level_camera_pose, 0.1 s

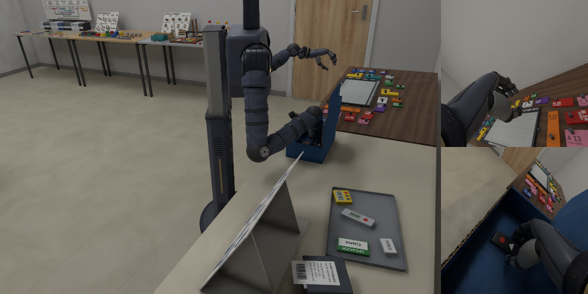R 397 782 1415, 0 100 0, 48 0 88, 42, tips 15 18 124, 21 75 126, 4 75 126, -13 76 122, -28 77 109. L 572 534 1837, 61 79 -6, -78 62 7, 30, tips 15 -24 124, 21 -69 125, 4 -69 125, -12 -70 122, -27 -72 109. Base. Camera 1543, -3 48 88, 100 6 0
R599695604500600500548500588042t500500500i500500500m500500500r500500500l500500500 L643634709561579494422562507030t500500500i500500500m500500500r500500500l500500500 B500500500

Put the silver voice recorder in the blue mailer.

R599686604500600500548500588042
